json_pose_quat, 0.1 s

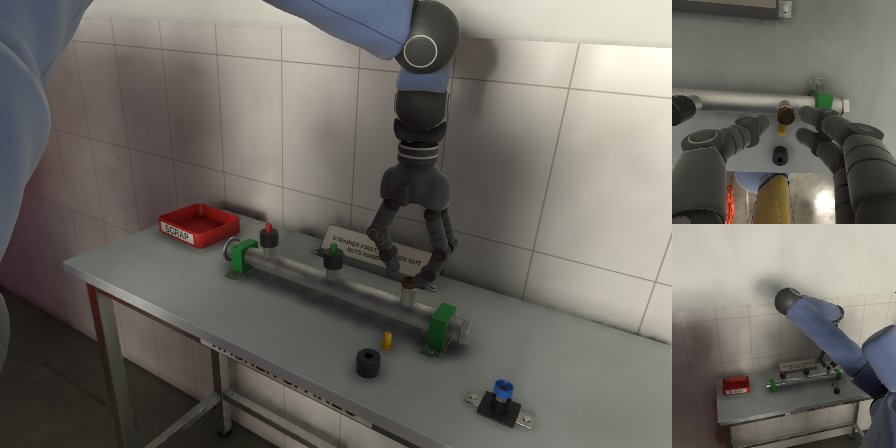R 464 -743 923, -1 -2 -100, -76 -65 2, 31, tips 0 -28 177, 15 26 178, -15 26 179. Base. Camera -160 -408 1293, 87 -29 -40, -30 -95 4
{"arm": {"position": [0.464, -0.743, 0.923], "rotation": [0.012, 0.909, -0.417, -0.001], "gripper": 0.031, "thumb": [0.000, -0.028, 0.177], "index": [0.015, 0.026, 0.178], "middle": [-0.015, 0.026, 0.179]}, "base": [0.000, 0.000, 0.000]}

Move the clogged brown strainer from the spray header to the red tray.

{"arm": {"position": [0.467, -0.745, 0.906], "rotation": [0.003, 0.909, -0.417, -0.001]}}
